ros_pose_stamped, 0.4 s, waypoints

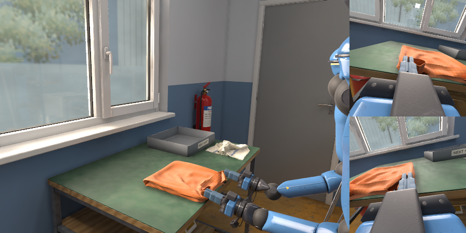R 514 -144 40, 99 -1 17, -1 -100 0, 3. L 516 97 41, 98 -2 18, -2 -100 0, 4. Base. Camera 186 983 546, 48 -86 -20, -87 -49 2
right_pose: {position: {x: 0.5136, y: -0.1444, z: 0.0403}, orientation: {x: 0.645, y: -0.006, z: 0.764, w: 0.005}}
right_gripper: {position: 0.0034}
left_pose: {position: {x: 0.5161, y: 0.0967, z: 0.0407}, orientation: {x: 0.642, y: -0.007, z: 0.767, w: 0.006}}
left_gripper: {position: 0.0037}
base: {forward: 0.0000, left: 0.0000, turn_left: 0.000}

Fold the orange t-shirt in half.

right_pose: {position: {x: 0.5135, y: -0.1445, z: 0.0403}, orientation: {x: 0.649, y: -0.005, z: 0.761, w: 0.005}}
right_gripper: {position: 0.0434}
left_pose: {position: {x: 0.5161, y: 0.0968, z: 0.0407}, orientation: {x: 0.648, y: -0.008, z: 0.761, w: 0.004}}
left_gripper: {position: 0.0437}
base: {forward: -0.0005, left: 0.0002, turn_left: 0.000}
